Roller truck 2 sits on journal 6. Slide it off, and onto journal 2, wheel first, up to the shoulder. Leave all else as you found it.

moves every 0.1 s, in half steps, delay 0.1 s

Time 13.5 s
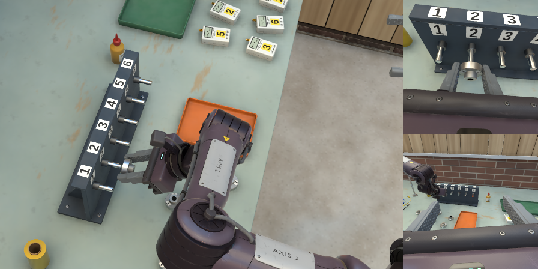C558 R607732452401507508507490599110e721781421 L481791412422560519524500597037e514709339

L491498500
L493498499
L497498499
hold
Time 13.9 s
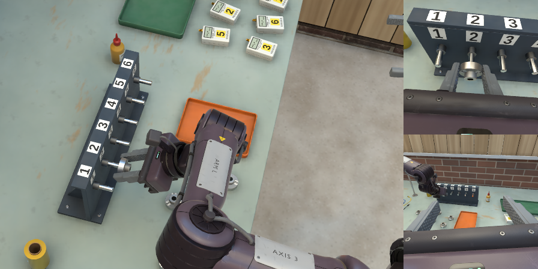C558 R607732452401507508507490599110e721781421 L479791413422560519524500597037e514709339

hold
L494498501
L486498502
L479498503e495512494
L478498504e494516492
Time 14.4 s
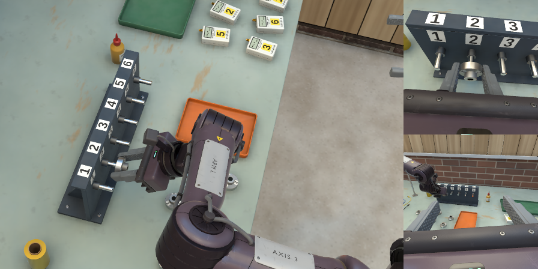C558 R607732452401507508507490599110e721780421 L477791413422560519524500597037e513710338

L481498502e495516494
L489498501e496516495
L496498500
hold
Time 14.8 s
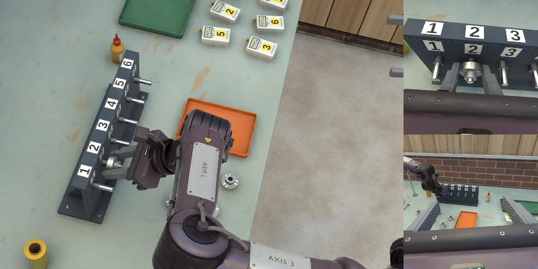C558 R607732452401507508507490599110e721780421 L473791414422560519524500597037e513713336

hold
L499498498500500500519
hold
hold
hold
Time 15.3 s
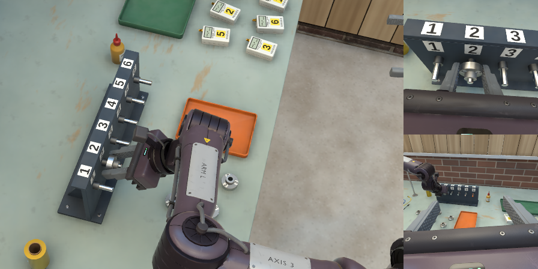C558 R607732452401507508507490599110e721780421 L473791414423560519524500597044e513713336

hold
hold
L507494497
L520484495
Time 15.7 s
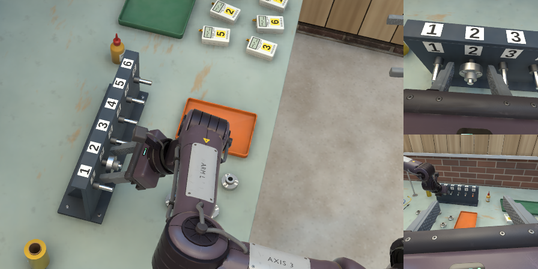C558 R607732452401507508507490599110e721780421 L473791414422560519524500597056e513713336

L535470490
L549456486
L559444484e511464510
L564436485e522438518
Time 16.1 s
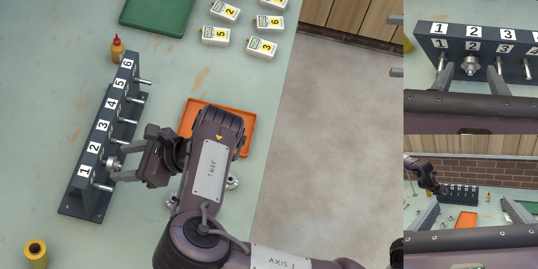C558 R607732452401507508507490599110e721780421 L482783412423560519524500597056e514708336

L556440487e530428521
L539458488e530436517
L523476492e521460512
Le510484506
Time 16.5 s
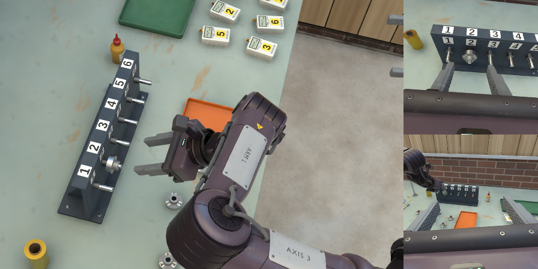C558 R607732452401507508507490599110e721780421 L492772410422560520524500597056e519695338

hold
hold
L501498497
hold
